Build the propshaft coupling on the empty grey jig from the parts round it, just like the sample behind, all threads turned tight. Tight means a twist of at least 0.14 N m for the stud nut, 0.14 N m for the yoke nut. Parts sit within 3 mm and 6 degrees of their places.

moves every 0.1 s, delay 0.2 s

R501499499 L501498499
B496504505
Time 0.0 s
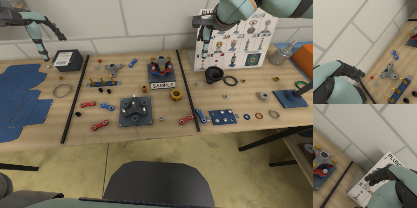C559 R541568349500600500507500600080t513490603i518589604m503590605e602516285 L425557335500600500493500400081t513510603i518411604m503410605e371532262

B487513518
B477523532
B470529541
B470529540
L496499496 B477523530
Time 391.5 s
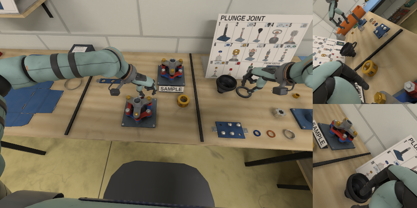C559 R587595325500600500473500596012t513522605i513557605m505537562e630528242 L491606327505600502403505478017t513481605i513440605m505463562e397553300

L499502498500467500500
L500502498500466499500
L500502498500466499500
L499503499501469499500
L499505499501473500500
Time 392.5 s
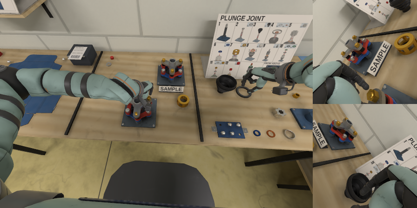C559 R587595325500600500473500596012t513522605i513557605m505537562e630528243 L491612326502600504457505410017t513481605i513440605m505463562e405561303

hold
L499500500501500500500
L498500500
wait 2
Lt499497500i500503500
Lt499495500i500505500
Li500506500
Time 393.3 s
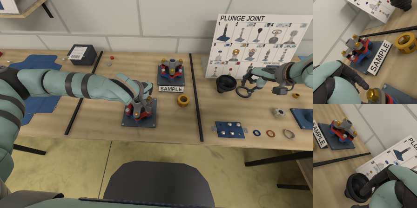C559 R587595325500600500473500596012t513522605i513557605m505537562e630528243 L491612327502600505457505410017t513481605i513440605m505463562e405561303

L499501500t499495500i500506500
Lt500495500i501506500
Lt500495500i501506500
Lt500494500i500501500
Lt500494499
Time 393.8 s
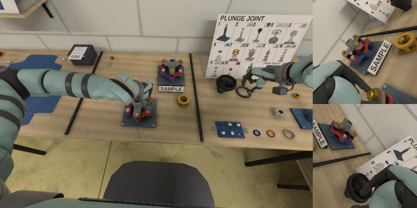C559 R587595325500600500473500596012t513522605i513557605m505537562e630528243 L491612327502600505457505410009t513477605i513447606m505463562e405561303

Lt500493499
Lt501490497i502513496
Lt503473488i506530486m500500498
Lt506459475i510541471m500500497
Lt507456470i511543466
L501500498i511542467m500500497
L503500498
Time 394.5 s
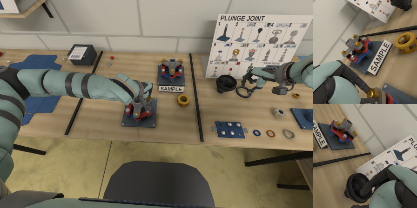C559 R587595325500600500473500596012t513522605i513557605m505537562e631528243 L491612327502600505457505410003t514472604i513449605m505463560e405561303

L505500498t506459472m500500497
L506500497
L505500497500501499500
Li511543466m500500498
hold
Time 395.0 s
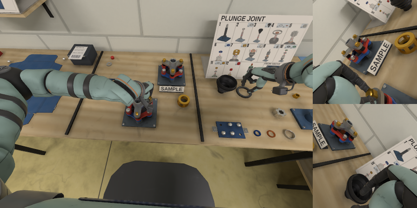C559 R587595325500600500473500596012t513522605i513557605m505537562e631528243 L492612326502600505457506410002t513471604i513448605m505463557e407562303

L505500498
Lm500500498
L506499497
L507499497
Lm500499499
hold
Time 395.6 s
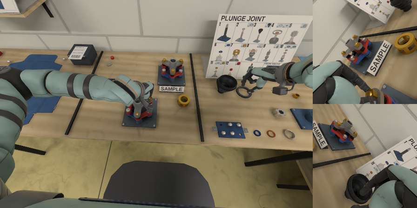C559 R587595325500600500473500596012t513522605i513557605m505537562e631528243 L492612326502600505457506410003t511471604i513448605m506463554e407562303

hold
L505499497500505500500
L505499497500508500500
L505499498500506499500
hold
hold
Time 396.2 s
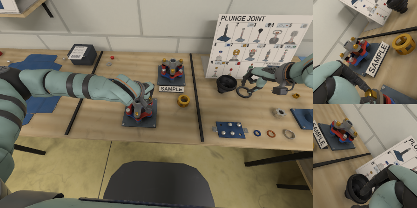C559 R587595325500600500473500596012t513522605i513557605m505537562e631528243 L492612326502600505452506413003t512471604i513448605m506462553e406562303

hold
L502498499t504476490i505526488
L499498500t501500500i500500501
L500498500t500501500i500499500
Lt499501500i500498500
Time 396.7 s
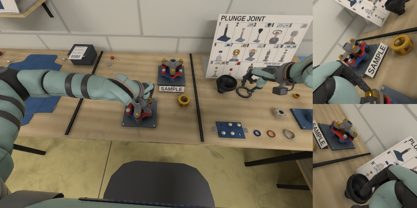C559 R587595325500600500473500596012t513522605i513557605m505537562e631528243 L492612326503600505451506413004t512472604i513448605m506462553e404561302

Lt500500499i500498499
L499499500t500501499i500497499
Lt501508500i500493500m500501503
Lt501508500i500495500m500500505
L499498499t501508500i500498500m500500505
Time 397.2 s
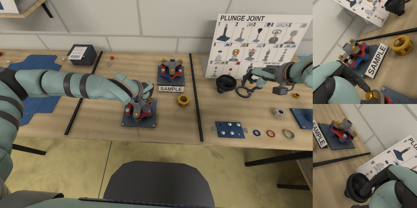C559 R587595325500600500473500596012t513522605i513557605m505537562e631528243 L491612327503600505451506413009t512475604i513445605m506462553e404561302

L499492498m500500505
L499484498t500501500m500501504
L499477499t500498500m500501503
L499474499m500500502
L500478499
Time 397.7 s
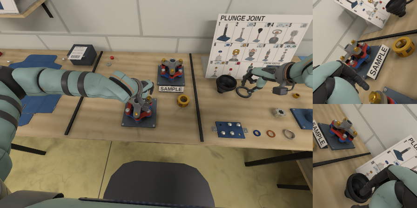C559 R587595325500600500473500596012t513522605i513557605m505537562e630528243 L491608326503600505451506413019t513483604i513441605m506463560e403558303

L500485499
L499491499
hold
hold
hold
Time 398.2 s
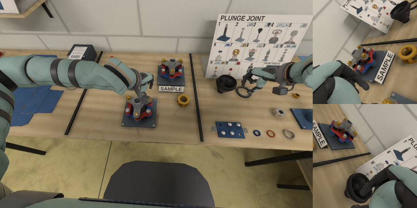C559 R587595325500600500473500596012t513522605i513557605m505537562e630528243 L491599326503600505451506413017t513481604i513441605m506463562e403553303

B500502500
B500506500
B500513500
L497499499500500500500 B500522500
B500529500
B500535499
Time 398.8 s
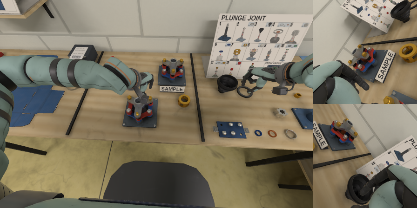C559 R586596325500600500473500596012t513522605i513557605m505537562e627528243 L491599326503600505450506413017t513481604i513441605m506463562e400553303

B500542499
B499548500
B499553500
B500557500
B500561500
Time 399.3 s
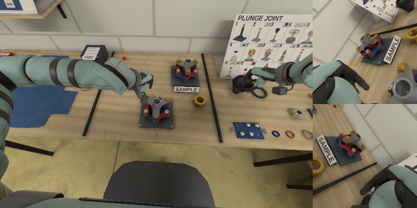C559 R586595325500600500473500596012t513522605i513557605m505537562e627528243 L491600326503600505451506413017t513481604i513441605m506463562e399553303

B500565499
B500568499
B499570500
B499571500
B500571499
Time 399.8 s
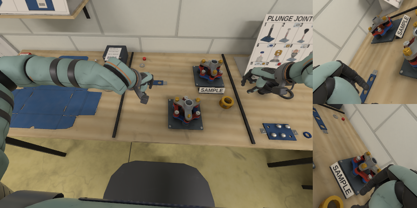C559 R587595325500600500473500596012t513522605i513557605m505537562e626528243 L491600326503600505451506413017t513481604i513441605m506463562e399553303

B500571499
B499570500
B499568500
B500565500
B500562499
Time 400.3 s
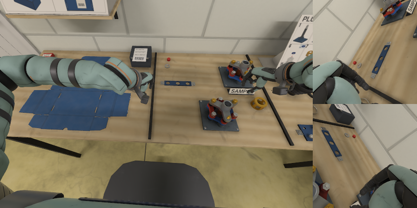C559 R587595325500600500473500596012t513522605i513557605m505537562e627528243 L491600326503600505450506413017t513481604i513441605m506463562e400553304

B500558499
B499553500
B499547500
B500542500
B500536500
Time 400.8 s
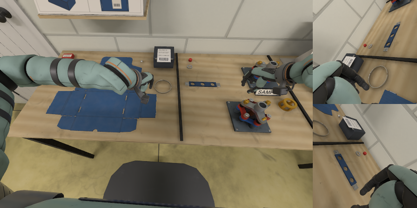C559 R587595325500600500473500596012t513522605i513557605m505537562e629528242 L492600326503600505450506413017t513481604i513441605m506463562e402553303

B500529500
B500522500
B500515500
B500507499
hold
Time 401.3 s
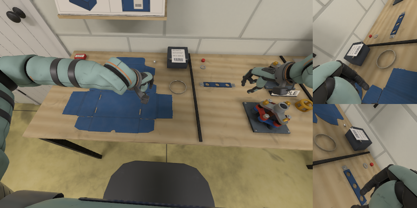C559 R587595325501600500473500596012t513522605i513557605m505537562e631528242 L492600326503600505450506413017t513481604i513441605m506463562e404553303

hold
hold
hold
hold
L488501504500497500500
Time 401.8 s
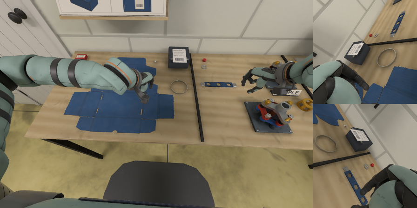C559 R587595325500600500473500596012t513522605i513557605m505537562e630528243 L491600326503600505450506413017t513481604i513441605m506463562e403553304

L477504511500493500500
L465507518499489499500
L455509524499486500500
L448510528499483500500
L445511529499482500500
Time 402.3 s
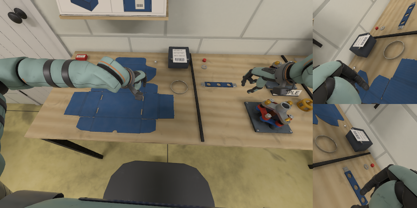C559 R587595325500600500473500596012t513522605i513557605m505537562e630528243 L480602333503600504462505408017t513481604i513441605m506463562e394553297

L444511529499483500500
L445511529499483500500
L445511529499482500500
L445511529499482501500e493498492
L446511530499482501500e496500495
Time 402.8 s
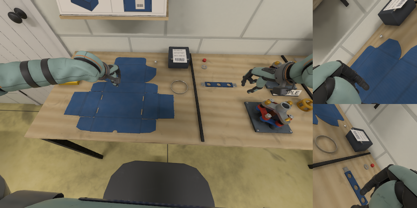C559 R587595325500600500473500596012t513522605i513557605m505537562e631528243 L451609350502600502494502400017t513481604i513441605m506463562e384552287

L446511530500482501500e499503498
L446512529500483501500e501504501
L447513528499483501500
L452516526500484501500
L460519522500487501500
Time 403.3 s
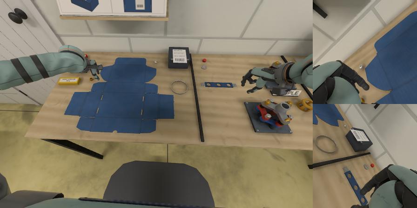C559 R587595325500600500473500596012t513522605i513557605m505537562e631528243 L421616367501600500527500404017t513481604i513441605m506463562e383553286

L477521513500492501500
L492518504
L499510500
hold
hold
